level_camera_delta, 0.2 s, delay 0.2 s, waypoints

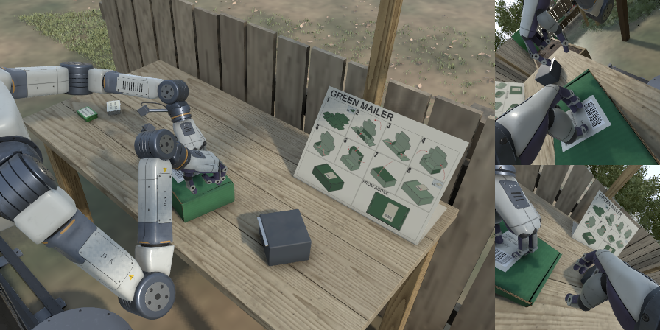R -115 799 883, 7 100 4, 84 -8 53, 51, tips 15 14 125, 24 80 125, 6 80 125, -10 40 66, -21 39 60. L -185 867 1038, -5 100 -4, -53 1 85, 34, tips 15 -22 124, 24 -71 125, 6 -70 124, -9 -40 66, -21 -39 60. Base. Camera 956, 0 64 77, 100 1 0

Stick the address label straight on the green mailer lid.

R516477464503501496501t500500500i500500500m500500500r500500500l500500500 L500511503500499501500t500499500i500500500m499499501r500500499l500500499 B500500500
